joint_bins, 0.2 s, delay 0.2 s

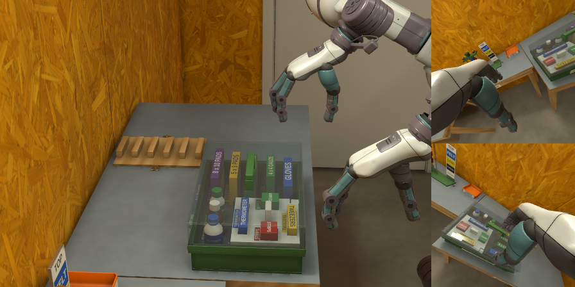R joints 155 19 -86 117 82 -99 103, 596 114 298, 3 0 -100, 99 -12 3, 80, tips 21 8 153, 30 108 155, 6 108 154. L joints 138 97 -70 124 90 -84 27, 543 500 273, 0 0 -100, -100 0 0, 119, tips 21 14 152, 30 -130 154, 6 -130 154. Torso joints 273. Base. Camera 848 1505 913, -3 -90 -44, -100 5 -2

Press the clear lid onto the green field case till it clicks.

128 128 128 128 128 128 128 171 128 128 128 128 128 128 128 128 128 128 128 128 128 128 128 128 255 128 128 128 128 128 128 128 128 128 128 128 128 128
